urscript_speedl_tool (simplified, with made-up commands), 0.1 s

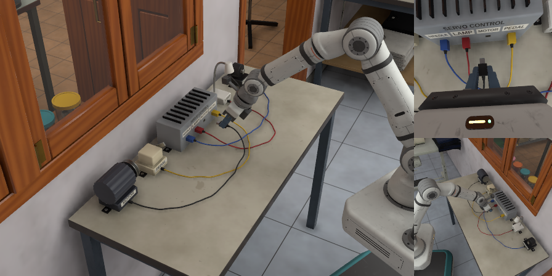R 58 1089 1525, -43 87 24, 50 1 87, 19. Camera 1925, 0 60 80, 100 1 0

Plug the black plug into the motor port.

speedl(in_tool([0.063, 0.036, 0.111, 0.00, 0.00, 0.00]), a=5)
rq_move(255)
